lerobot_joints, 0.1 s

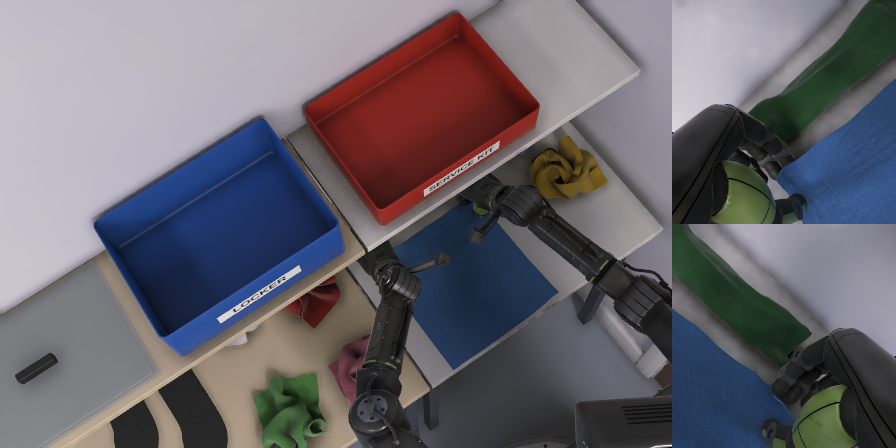R joints 38 15 -25 61 21 -51 8, 653 -205 27, 8 1 -100, 99 13 8, 21, tips 15 29 124, 21 65 125, 4 65 125, -13 66 122, -28 67 109. L joints 65 6 -91 49 37 -42 58, 653 21 26, 7 -1 -100, -99 14 -7, 21, tips 15 -29 124, 21 -65 125, 4 -65 125, -13 -65 122, -28 -67 109. Torso joints 473. Base. Camera 51 321 1932, 36 -13 -92, -55 -83 -10
{"right_j1.pos": 38.2, "right_j2.pos": 14.8, "right_j3.pos": -24.7, "right_j4.pos": 60.9, "right_j5.pos": 20.9, "right_j6.pos": -51.4, "right_j7.pos": 7.7, "right_grip.pos": 22, "right_thumb_x.pos": 14.8, "right_thumb_y.pos": 28.6, "right_thumb_z.pos": 124.1, "right_index_x.pos": 20.9, "right_index_y.pos": 64.9, "right_index_z.pos": 125.2, "right_middle_x.pos": 4.0, "right_middle_y.pos": 64.6, "right_middle_z.pos": 125.5, "right_ring_x.pos": -13.0, "right_ring_y.pos": 65.5, "right_ring_z.pos": 121.5, "right_little_x.pos": -28.0, "right_little_y.pos": 66.8, "right_little_z.pos": 109.2, "left_j1.pos": 64.9, "left_j2.pos": 6.5, "left_j3.pos": -90.7, "left_j4.pos": 48.8, "left_j5.pos": 36.7, "left_j6.pos": -42.5, "left_j7.pos": 58.1, "left_grip.pos": 21, "left_thumb_x.pos": 15.3, "left_thumb_y.pos": -29.2, "left_thumb_z.pos": 124.5, "left_index_x.pos": 20.9, "left_index_y.pos": -64.7, "left_index_z.pos": 125.2, "left_middle_x.pos": 4.0, "left_middle_y.pos": -64.8, "left_middle_z.pos": 125.2, "left_ring_x.pos": -12.7, "left_ring_y.pos": -65.1, "left_ring_z.pos": 121.7, "left_little_x.pos": -27.7, "left_little_y.pos": -67.0, "left_little_z.pos": 109.2, "t1.pos": 472.5, "forward.pos": 0.0, "left.pos": 0.0, "turn_left.pos": 0.0}

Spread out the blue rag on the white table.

{"right_j1.pos": 38.3, "right_j2.pos": 15.7, "right_j3.pos": -24.4, "right_j4.pos": 63.1, "right_j5.pos": 21.4, "right_j6.pos": -53.5, "right_j7.pos": 7.8, "right_grip.pos": 22, "right_thumb_x.pos": 14.8, "right_thumb_y.pos": 28.7, "right_thumb_z.pos": 124.1, "right_index_x.pos": 21.1, "right_index_y.pos": 64.7, "right_index_z.pos": 124.9, "right_middle_x.pos": 4.0, "right_middle_y.pos": 64.5, "right_middle_z.pos": 125.4, "right_ring_x.pos": -13.0, "right_ring_y.pos": 65.6, "right_ring_z.pos": 121.5, "right_little_x.pos": -28.3, "right_little_y.pos": 66.7, "right_little_z.pos": 109.5, "left_j1.pos": 65.8, "left_j2.pos": 8.2, "left_j3.pos": -90.2, "left_j4.pos": 51.9, "left_j5.pos": 37.0, "left_j6.pos": -44.2, "left_j7.pos": 58.0, "left_grip.pos": 21, "left_thumb_x.pos": 15.2, "left_thumb_y.pos": -28.8, "left_thumb_z.pos": 124.9, "left_index_x.pos": 20.9, "left_index_y.pos": -65.2, "left_index_z.pos": 125.1, "left_middle_x.pos": 4.0, "left_middle_y.pos": -64.6, "left_middle_z.pos": 125.2, "left_ring_x.pos": -12.7, "left_ring_y.pos": -64.8, "left_ring_z.pos": 121.6, "left_little_x.pos": -27.1, "left_little_y.pos": -67.0, "left_little_z.pos": 109.1, "t1.pos": 472.6, "forward.pos": 0.0, "left.pos": 0.0, "turn_left.pos": 0.0}
